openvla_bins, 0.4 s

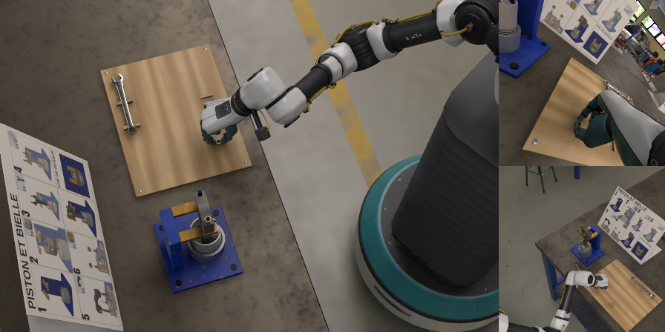R -73 -60 1963, -3 44 90, -99 12 -9, 2, tips 15 35 124, 16 59 125, 6 44 70, -10 40 62, -21 40 56. Base. Camera 1751, 3 -44 -90

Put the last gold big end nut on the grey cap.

128 126 123 128 128 128 1 128 128 128 128 128 128 128 128 125 128 128 126 127 128 126 128 128 128
